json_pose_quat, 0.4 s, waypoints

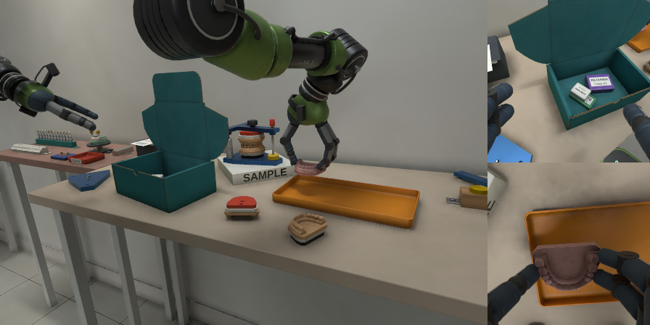R 466 -431 80, 5 -3 -100, -39 -92 1, 54, tips 0 -37 145, 12 36 147, -12 31 147. L 441 86 189, 46 -68 -57, -83 -56 0, 111, tips 0 65 146, 12 -63 147, -12 -63 147. Base. Camera -229 -404 287, 94 17 -29, 16 -99 -6
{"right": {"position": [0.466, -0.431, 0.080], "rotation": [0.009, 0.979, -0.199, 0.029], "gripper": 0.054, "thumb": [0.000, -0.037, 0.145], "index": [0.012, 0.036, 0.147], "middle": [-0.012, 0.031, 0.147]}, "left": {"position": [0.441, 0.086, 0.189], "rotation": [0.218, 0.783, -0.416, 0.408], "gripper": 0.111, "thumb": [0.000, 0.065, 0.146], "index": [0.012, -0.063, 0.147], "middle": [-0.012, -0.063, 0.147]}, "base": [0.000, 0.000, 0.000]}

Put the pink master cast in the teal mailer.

{"right": {"position": [0.401, -0.366, 0.140], "rotation": [0.017, 0.983, -0.185, -0.003], "gripper": 0.039, "thumb": [0.000, -0.026, 0.144], "index": [0.012, 0.026, 0.145], "middle": [-0.012, 0.022, 0.145]}, "left": {"position": [0.441, 0.087, 0.189], "rotation": [0.218, 0.782, -0.416, 0.409], "gripper": 0.080, "thumb": [0.000, 0.048, 0.146], "index": [0.012, -0.047, 0.147], "middle": [-0.012, -0.047, 0.147]}}
